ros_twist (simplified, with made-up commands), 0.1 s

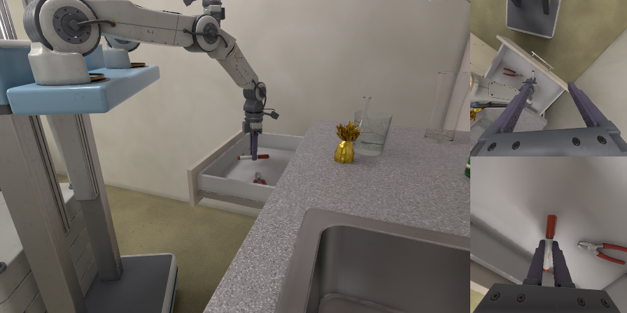R 695 188 730, -1 -1 -100, 15 -99 1, 14. L 561 270 1107, 0 0 -100, -30 95 0, 80. Camera 564 -784 1128, 6 92 -38, 100 -7 -2

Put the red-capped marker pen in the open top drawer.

right_twist: {linear: {x: -0.005, y: 0.004, z: -0.038}, angular: {x: -0.01, y: -0.03, z: 0.00}}
right_gripper: {position: 0.001}
left_twist: {linear: {x: 0.000, y: 0.000, z: 0.000}, angular: {x: 0.00, y: 0.00, z: 0.00}}
left_gripper: {position: 0.080}
